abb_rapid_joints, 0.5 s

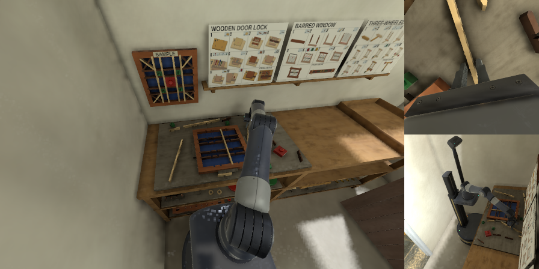R joints 27 82 22 1 65 -5, 697 -322 42, 16 -7 -98, -38 -92 0, 22. Torso joints 545. Base. Head -8 48. Camera 20 141 769, 66 -10 -74, -15 -99 0
MoveAbsJ [27.1,82.5,22.3,0.9,65.2,-4.9], vmax, fine, tool0;
g_MoveTo 22.0;
Set_torso [544.9];
Set_base [0.0,0.0,0.0];
Set_head [-8.5,47.9];

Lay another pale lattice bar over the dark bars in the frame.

MoveAbsJ [27.1,81.7,22.8,0.8,65.6,-4.9], vmax, fine, tool0;
g_MoveTo 0.0;
